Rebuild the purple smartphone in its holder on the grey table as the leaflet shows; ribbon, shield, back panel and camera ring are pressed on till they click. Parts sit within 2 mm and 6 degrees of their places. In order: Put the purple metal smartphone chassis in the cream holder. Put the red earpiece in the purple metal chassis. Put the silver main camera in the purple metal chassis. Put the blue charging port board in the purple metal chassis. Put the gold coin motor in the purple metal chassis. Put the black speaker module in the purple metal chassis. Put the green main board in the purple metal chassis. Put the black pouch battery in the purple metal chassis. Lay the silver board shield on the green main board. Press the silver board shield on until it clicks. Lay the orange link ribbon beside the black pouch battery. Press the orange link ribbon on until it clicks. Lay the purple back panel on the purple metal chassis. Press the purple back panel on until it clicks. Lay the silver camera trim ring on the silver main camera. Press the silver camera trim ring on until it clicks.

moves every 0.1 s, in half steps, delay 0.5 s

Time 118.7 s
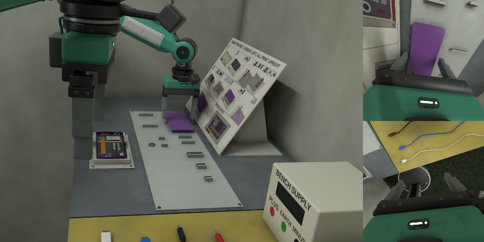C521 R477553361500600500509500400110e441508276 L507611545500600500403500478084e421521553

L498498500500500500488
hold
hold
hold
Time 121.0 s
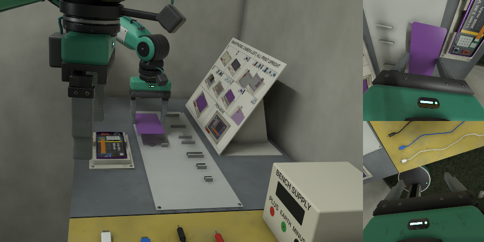C521 R477553361500600500509500400110e441508276 L482605510500600501402500479074e409520559

L465504452
L474504465
L481506476
L489508489
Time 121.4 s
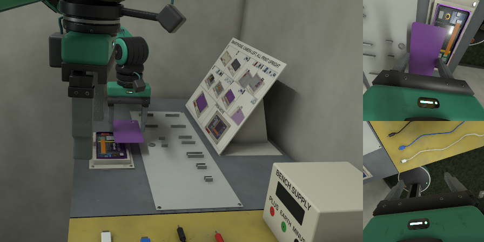C521 R477553361500600500509500400110e441508276 L469606491500600501402500479074e409525557

L494508495
L498506500
hold
hold
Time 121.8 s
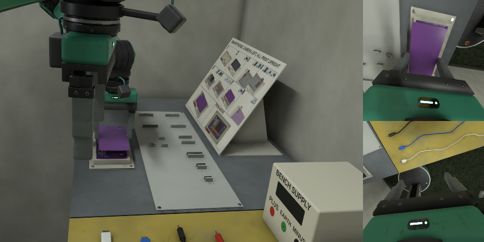C521 R477553361500600500509500400110e441508276 L464607484500600501402500479074e409528555

hold
hold
L498490500
L500482504
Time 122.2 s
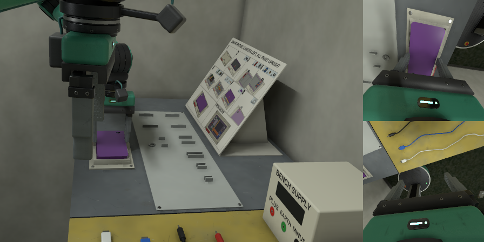C521 R477553361500600500509500400110e441508276 L464608484500600501402500479072e409529554

L512480519
L524484537
L538488557
L549492570500500500505
L555492581
L557496583500500500503
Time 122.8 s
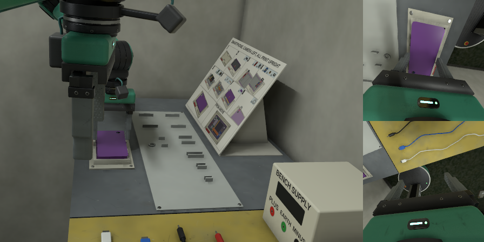C521 R477553361500600500509500400110e441508276 L466605487500600501402500479072e409527555

L559498583
L561498585500500500503
L559500585
L559500585
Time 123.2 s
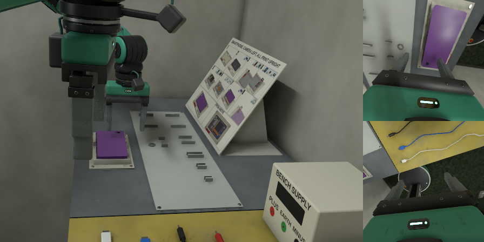C521 R477553361500600500509500400110e441508276 L475604500499600501402500479077e408522558

L559502585
L557502583
L554504576
L549506570500498498500
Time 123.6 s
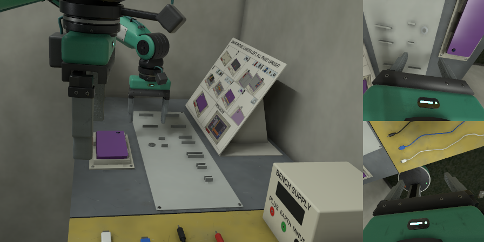C521 R477553361500600500509500400110e441508276 L489604520499600500402499479083e411519559

L540506557
L528508539
L516508522
L505510509
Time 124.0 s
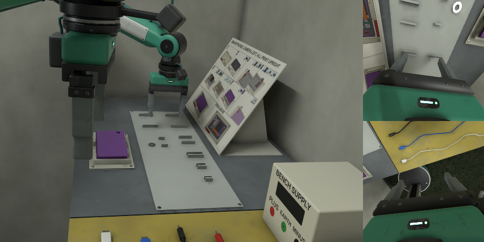C521 R477553361500600500509500400110e441508276 L500605535499600500402499479083e416519557

L500506502
L498502500
L498500500
hold
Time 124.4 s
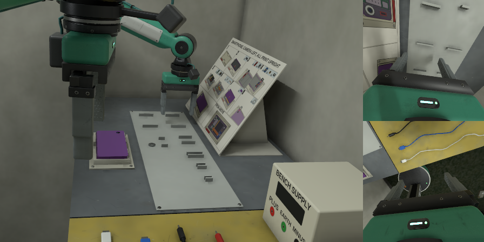C521 R477553361500600500509500400110e441508276 L507607545499600499402499478083e420520554

hold
hold
hold
L496490498
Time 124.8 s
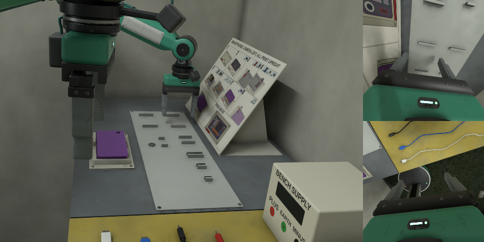C521 R477553361500600500509500400110e441508276 L507608545500600500402499478083e420521553

L493482493
L484478478
L472480463e486488515
L458484443
L447486430500502500500
L441490419
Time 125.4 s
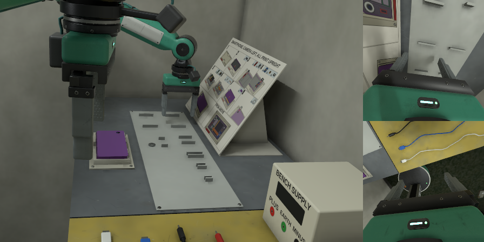C521 R477553361500600500509500400110e441508276 L507607545500600500403500478083e420520554

L439492417
L439496415
L439496415
L439498415
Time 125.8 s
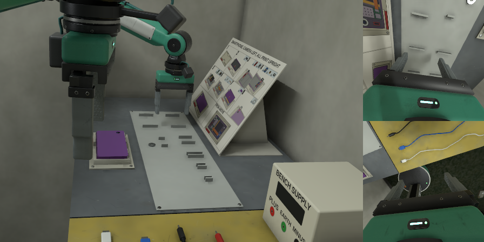C521 R477553361500600500509500400110e441508276 L498603532500600500402500479083e415518558

L439500415500502500500
L439500415
L439502415
L442502421
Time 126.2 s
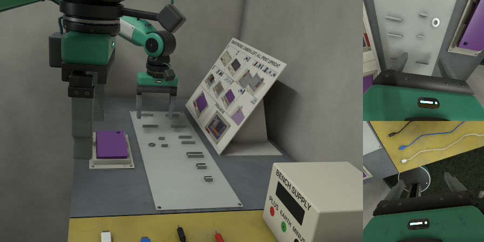C521 R477553361500600500509500400110e441508276 L486603516500600500402500479083e410519560

L449504430e508520485
L460506445
L470506460
L483510476
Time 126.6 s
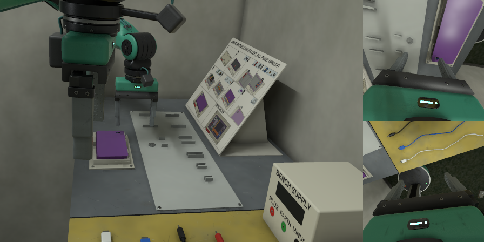C521 R477553361500600500509500400110e441508276 L474603498500600501402500479083e408523558

L491510489
L496508498
hold
L498500500500502500500
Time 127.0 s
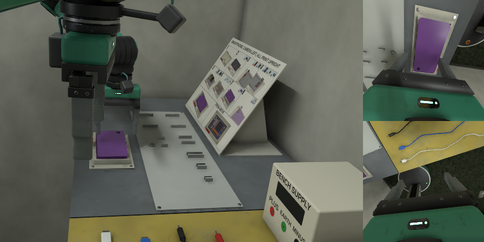C521 R477553361500600500509500400110e441508276 L465605485500600501402500480083e409527555

hold
hold
L498504500500498500500
L498512500
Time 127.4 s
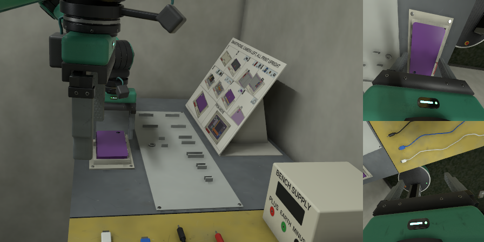C521 R477553361500600500509500400110e441508276 L464606484500600501402500480083e409528555

L498514500500498500500
L498512500
L498508500
hold
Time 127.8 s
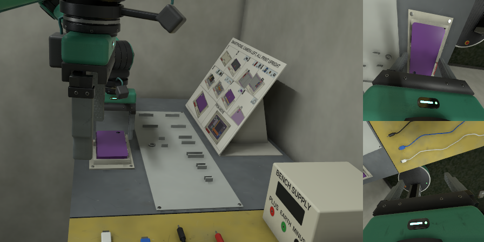C521 R477553361500600500509500400110e441508276 L464607484500600501402500480083e409528554

L498500500
L498498500500500500488
hold
hold
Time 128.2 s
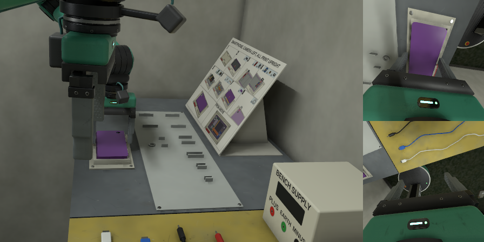C521 R477553361500600500509500400110e441508276 L464610484500600501402500479083e409529554

hold
hold
hold
L498496500
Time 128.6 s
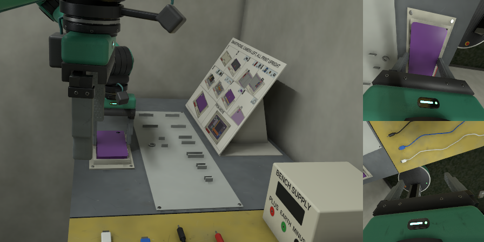C521 R477553361500600500509500400110e441508276 L464610484499600501402500479074e409529554

L498494500
L496492500
L494492499500498500500
hold
L496498502
hold
L498498500
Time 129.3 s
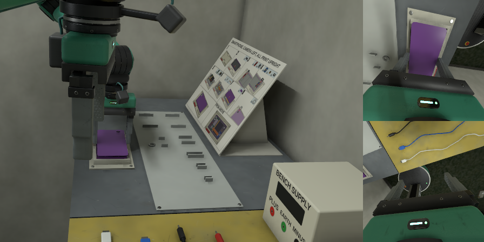C521 R477553361500600500509500400110e441508276 L464609484499600501402500479074e409529554

hold
hold
L498502500
L498504500
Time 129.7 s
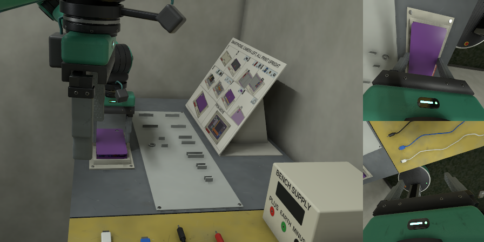C521 R477553361500600500509500400110e441508276 L463608484499600501402499478074e409529554

L498506500
L498504500
L498502500
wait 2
L498500500500500500510
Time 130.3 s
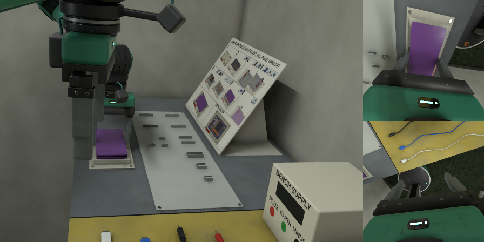C521 R477553361500600500509500400110e441508276 L464609484499600501402500478074e409529554

L498500500500500500505
L498498500
L498494500
L498490500
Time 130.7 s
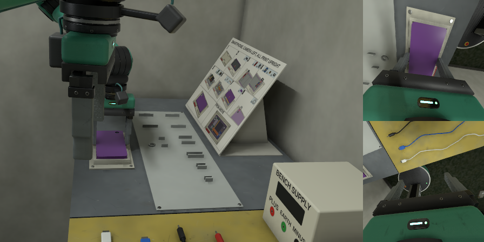C521 R477553361500600500509500400110e441508276 L464610484499600501402500478075e409529554

hold
L500496502500500498473
L500500502
L498504500500500500500
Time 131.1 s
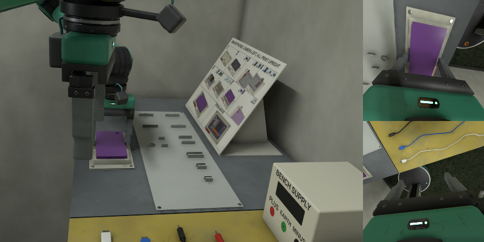C521 R477553361500600500509500400110e441508276 L463609484499600501402499478079e409529554

L498510500
L498514500
L498518500
L498524500
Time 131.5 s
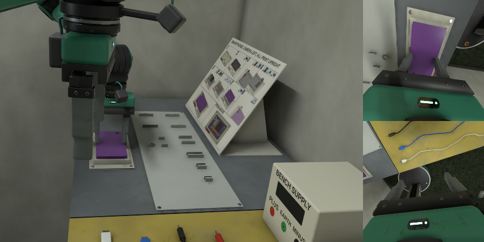C521 R477553361500600500509500400110e441508276 L464609484500600501402500478052e408529554

hold
hold
L498514500
L500502502
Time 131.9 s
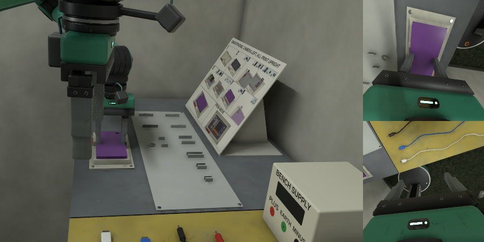C521 R476553361500600500509500400110e441508276 L464610484500600501402500478052e409529554

L508486505500496500500
L523470513500492500482
L549470528500482498500
L572484540500470498479
L583498546500466500500
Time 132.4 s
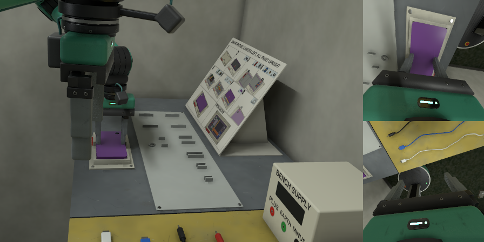C521 R477553361500600500509500400110e441508276 L464610484499600501402500478052e409530554

L584506544500466500500
L566512536500472500500
L545516525500480498500
L525516515
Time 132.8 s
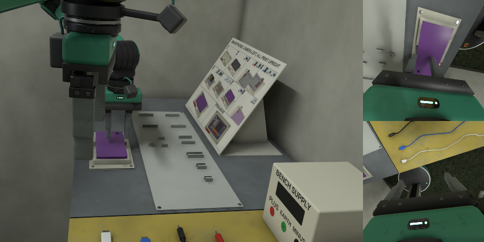C521 R477553361500600500509500400110e441508276 L474605490500600501406500465026e411528554

L509514505
L502508500500500500500
L500504500
hold
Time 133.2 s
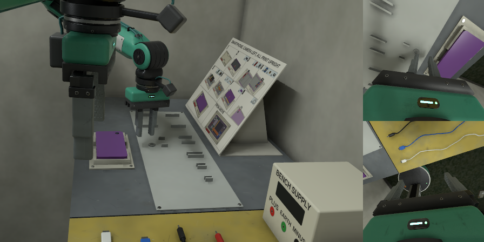C521 R477553361500600500509500400110e441508276 L487608497499600500414499448026e416529550

hold
hold
L498504502
L498508502
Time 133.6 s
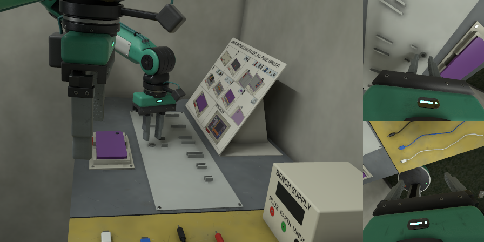C521 R477553361500600500509500400110e441508276 L490610498499600501416500446026e417530549

L498514500
L498516498
L498514498
L498508500
hold
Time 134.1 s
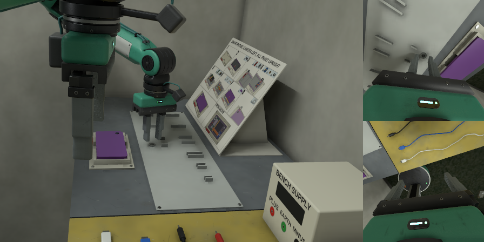C521 R477553361500600500509500400110e441508276 L490611498499600501416500446026e417531549

L498500500
hold
L498500500500500500491
hold
